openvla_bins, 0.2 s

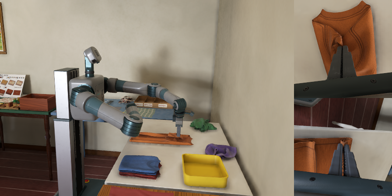R -87 253 1844, 6 69 72, 12 -72 68, 4. L 225 260 1759, 3 85 53, -13 53 -84, 2. Base. Camera 1472, 2 -97 -22

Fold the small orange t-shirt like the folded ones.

128 129 128 132 128 129 0 128 132 128 128 128 128 0 128 128 128
